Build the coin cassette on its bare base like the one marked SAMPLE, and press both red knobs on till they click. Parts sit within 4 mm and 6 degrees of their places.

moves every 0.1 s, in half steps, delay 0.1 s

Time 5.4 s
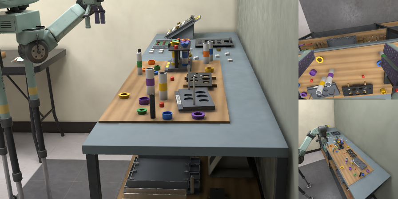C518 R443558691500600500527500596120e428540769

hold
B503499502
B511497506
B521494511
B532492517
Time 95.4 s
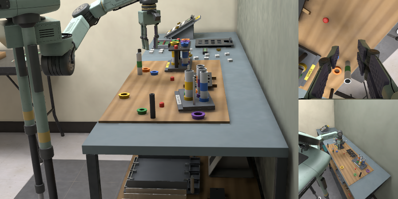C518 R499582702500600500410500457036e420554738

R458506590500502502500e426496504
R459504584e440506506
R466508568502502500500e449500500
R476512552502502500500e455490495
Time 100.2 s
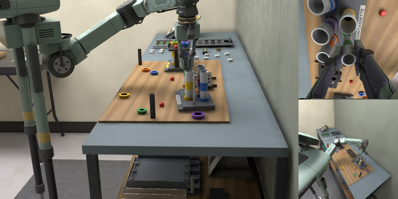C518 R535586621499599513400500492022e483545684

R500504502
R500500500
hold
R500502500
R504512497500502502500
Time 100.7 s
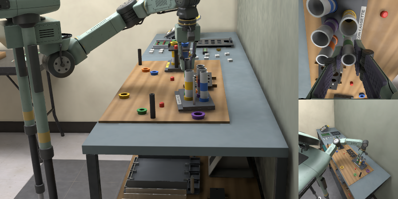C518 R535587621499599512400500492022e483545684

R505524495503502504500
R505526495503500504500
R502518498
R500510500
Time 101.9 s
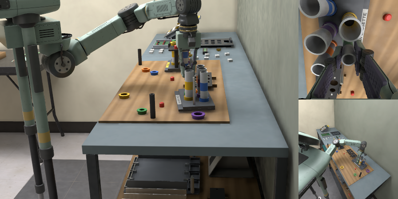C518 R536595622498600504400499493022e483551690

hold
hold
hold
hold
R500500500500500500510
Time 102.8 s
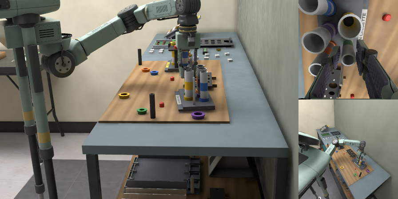C518 R535595622498600501400498493031e483552692

R500470500
R500444500
R500420502
R492424526
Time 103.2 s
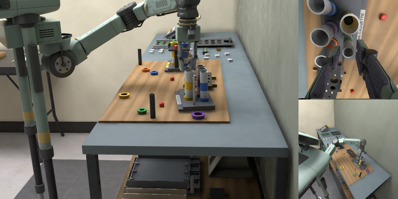C518 R535587622498600501400498493031e482549691

R480454564
R471486594
R465500609
R465506609500500500500
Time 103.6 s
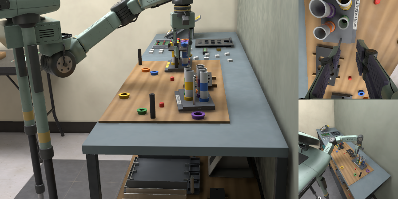C518 R530578640499600501400499493031e472545703

R467508607
R465510609
R465508607
R467508607
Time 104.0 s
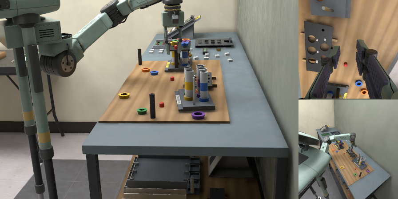C518 R524580660499600500400499493031e462548715

R467508609
R465508609
R465508607500500500500
R465508607e417496536
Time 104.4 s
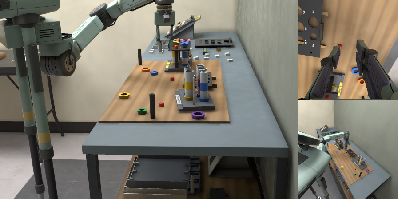C518 R515582686499600500400499493031e445554730

R465508609e416492530
R465508609e429504526
R467508609e437514524
R467508607e433496513
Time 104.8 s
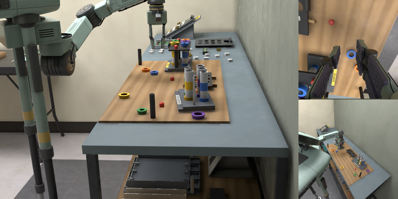C518 R508584709499600500400499493031e429554736

R465508609e435496510
R465508609e445506511
R467508609
R467508607e456502503
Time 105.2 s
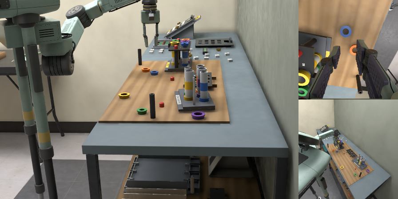C518 R502585730499600500400499493031e419554738

R466508605e457488497
R466506605e467494499
R467506607
R466508605500500498500
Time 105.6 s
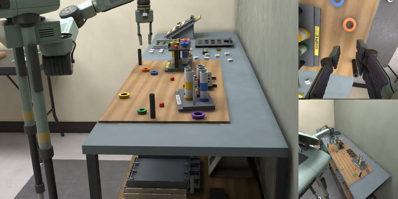C518 R494587755499600500400499493031e410555739

R469508598
R475510581
R480512564
R487514545
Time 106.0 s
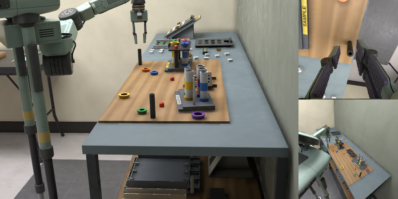C518 R488589772500600499400500493031e409557740

R494514525
R498510511
hold
hold
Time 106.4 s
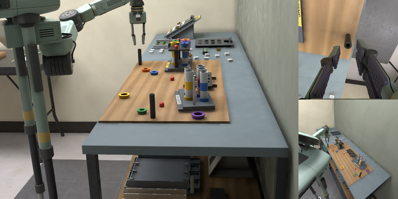C518 R487591777500600500400500493031e409559741

hold
R500522498
R499546496
R500558498500498500500
R500554500
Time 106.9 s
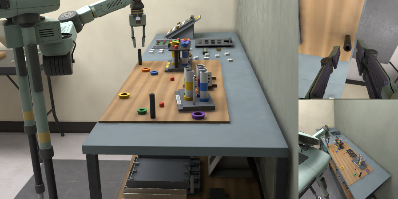C518 R487596777500600500400500493031e408561741

R500538500
R500524500500500500469
R500512500
R500506500
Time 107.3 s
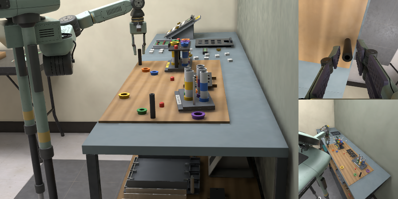C518 R487604777500600500400500492031e406565742

hold
hold
hold
hold
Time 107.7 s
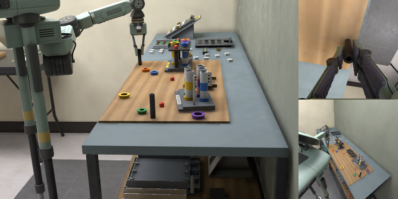C518 R487605776500600500400500492016e406565743

hold
R503482493
R507464481
R519460452500502500500
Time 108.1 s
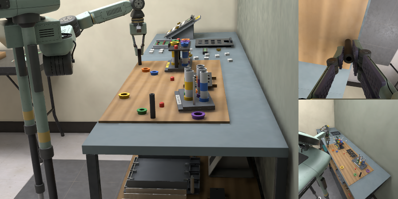C518 R487603776500600500400500492015e406564742

R529468427500504500500
R534474409500504500500
R539474401500504500500
R538474399498504500500
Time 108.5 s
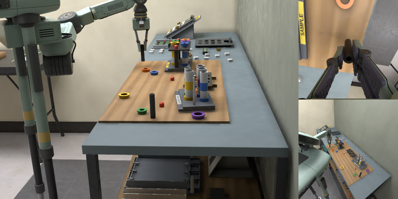C518 R492597762500600501400500494015e407560741

R540474398498504500500
R539476401498504500500
R538476399498504500500
R540474398500504500500
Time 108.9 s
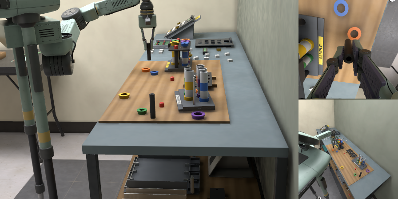C518 R500591741500600501400500497015e414556740

R538474399500504500500
R538476399
R539476401498504498500
R540474398
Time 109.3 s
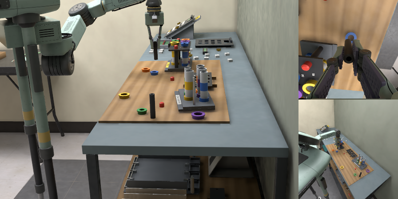C518 R508586719500600501400500500015e424551736

R540474398500504500500
R538474397500504500500e561468462
R539476401498504500500e558470460
R538474399498504498500
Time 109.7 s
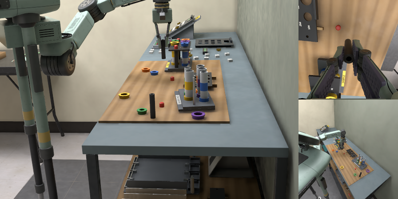C518 R517581697500600501400500503015e437545729

R538474399500504498500e572492458
R538474399500504500500e580504455
R540476398500504500500e579498447
R539476401500504500500
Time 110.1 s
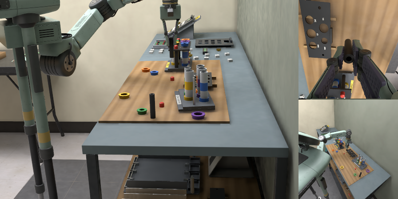C518 R526574672499600500400499506015e456542717

R538474397500504498500
R537476403500504498500
R534480411
R527486429498502498500
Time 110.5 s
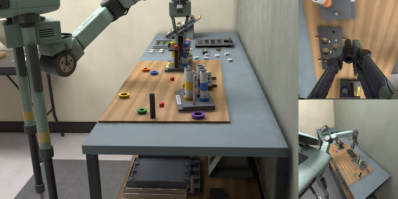C518 R534569651500600501400499509015e468538702

R521494444
R513502466500502500500
R508508485500502500500
R503506495
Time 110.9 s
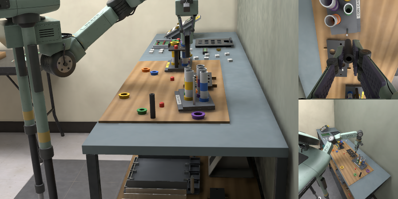C518 R537568641500600501400499510015e473538695

hold
hold
R501516494498500502500
R502528488499500504500
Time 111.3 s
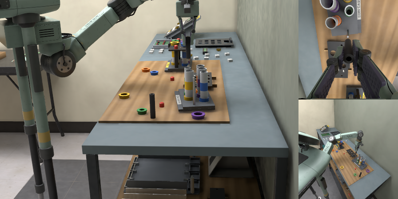C518 R538569641500600500401500510015e473539695

R502528489
R499520496
R500512500
R500510502
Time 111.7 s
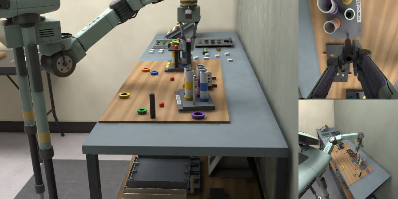C518 R538574639498600500401498510015e475541696

R500512500
R500514500
R500510500
hold
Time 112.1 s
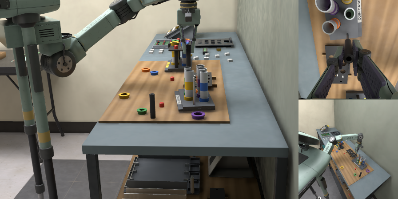C518 R538577639498600500401498510015e475542697

hold
hold
R500522500
R500546500
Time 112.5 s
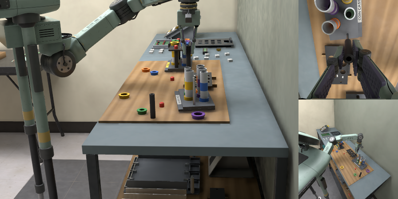C518 R538577639498600499401498510015e475542697

R500570500
R500580500
R500576500
R500558500
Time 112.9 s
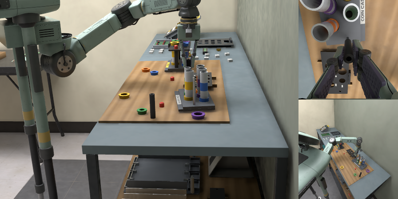C518 R538594639498600500401498510015e476549702

R500540500
R500524500500500500510
R500510500500500500509
R500502500
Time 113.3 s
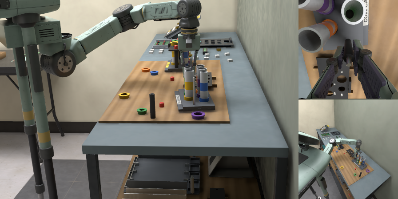C518 R538600639498600499401498510020e476552703

hold
hold
hold
R500480500
R500458500
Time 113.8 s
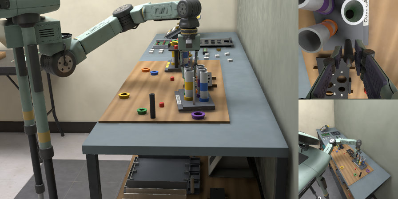C518 R538599639498600499401498510025e476551703

R498436498
R494426489500500500507
R478438461
R459466432e512492474
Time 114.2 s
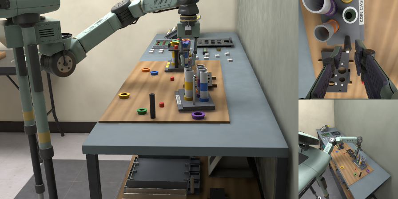C518 R537586637498600499401498510028e475547700

R450488417e518502473
R448498413500500500500e517498467
R447500409e516494463
R445502410500500498500e528510459
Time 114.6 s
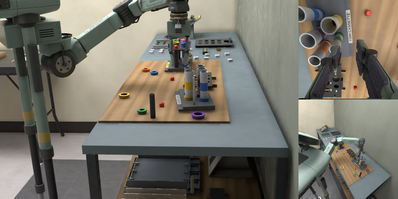C518 R525584617499600500401499510032e479545692

R447506411e529514455
R447512411
R448512413
R448512413500500500500
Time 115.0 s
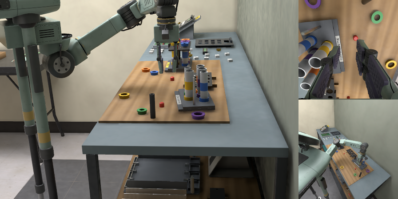C518 R515585601500600500400500510032e483546684

R450512415e529518439
R456512426e527524443
R464516441e517514455
R473518456
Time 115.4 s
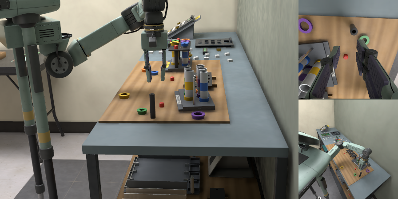C518 R503588582500600500400500510032e489548669

R483516472
R492512487
R497506496
hold
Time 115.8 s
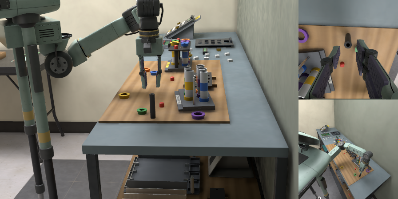C518 R501591579500600500400500510032e489549666

hold
R500524500
R500546498
R500558498
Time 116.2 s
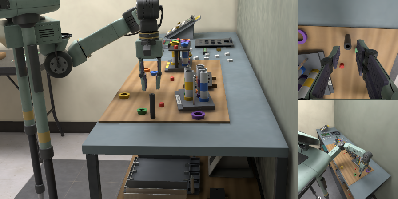C518 R501596578500600500400500510032e490551667

R500552500
R500538500500500498500
R500524500500500498468
R500514500
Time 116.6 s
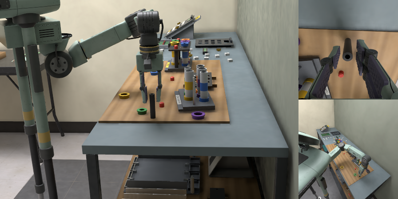C518 R501604578500600500401500510031e491554667

hold
R500502500
hold
hold
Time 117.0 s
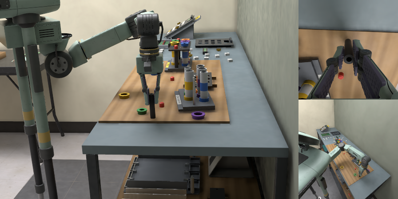C518 R501605578500600500400500510016e492555668

R504480501
R511460506
R531444515
R552438524
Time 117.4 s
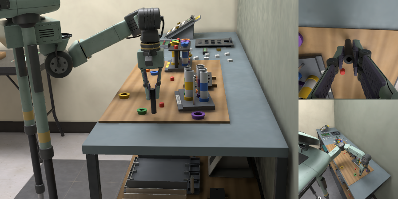C518 R503600579500600500401500510016e491553668

R568432530
R574430533
R576428534
R576428534
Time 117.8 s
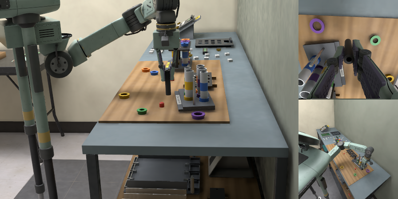C518 R517585585500600500400500510016e489549668

R572432533
R568440530
R557454525
R544470519
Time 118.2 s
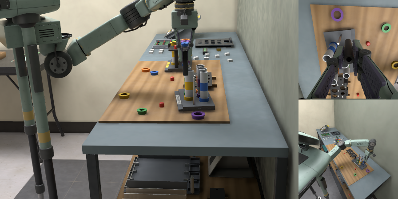C518 R533570593500600500400500510016e487544662

R531486513
R517500507
R509504503
hold
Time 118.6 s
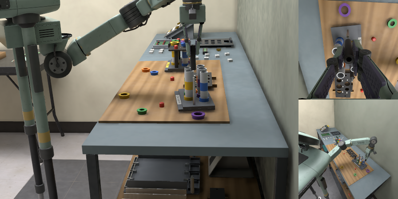C518 R538569595500600500400500510016e487544660

hold
hold
R501514492500500502500
R500528486501500504500
R500530488
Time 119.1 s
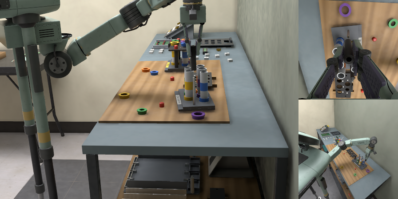C518 R538570594500600500400500510016e488544660

R499520496
R500512502
R500510502
R500512500
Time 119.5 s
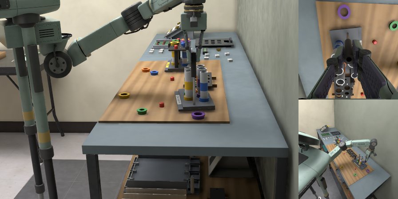C518 R538575593499600500400499510016e489547661

R500514500
R500510500
hold
hold
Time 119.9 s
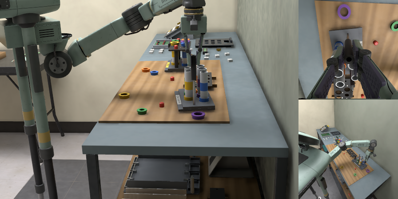C518 R538577593499600500400499510016e489548661

R500522500
R500548500
R502572500
R502578500
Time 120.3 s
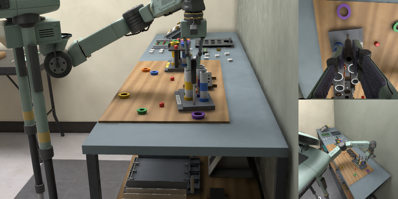C518 R538582593499600501401499510016e490550663

R500574500
R500562500
R500540500
R500522500500500500510
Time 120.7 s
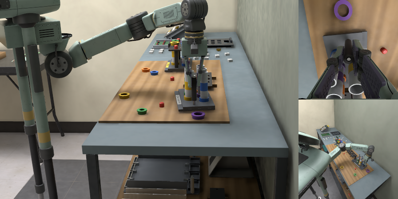C518 R538599593499600500401499510016e493558668

R500510500500500500509
hold
hold
hold
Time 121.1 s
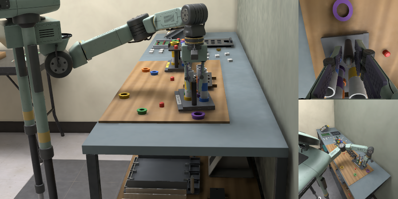C518 R538601593499600500401499510025e493558668

hold
R500480500
R500458500
R498434500
R502424510500500500540
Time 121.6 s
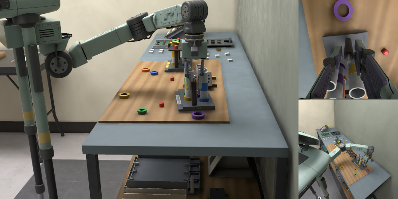C518 R538596593499600500400499510025e492556667

R507442541500500500540
R512464575500502500540
R516486597500502500540
R516496601500500500540
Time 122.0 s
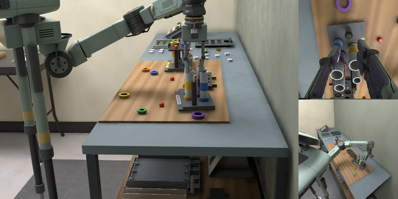C518 R540584604499600500401499511043e489551674

R517500603500500500540
R516502601502502500540
R517502603502502500540
R516502601500500500540
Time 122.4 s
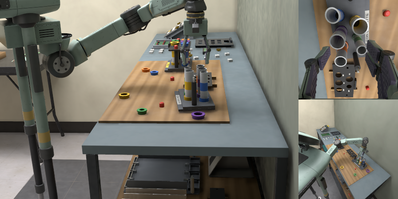C518 R544584625499600500401499512079e484552689

R516510601500500500537
R516520599
R515534593
R515544593
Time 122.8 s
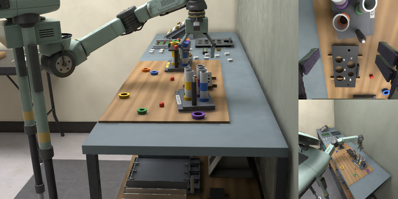C518 R547586644500600500401500512109e481554698

R514550589500502500500
R514552589
R513548581
R512544575
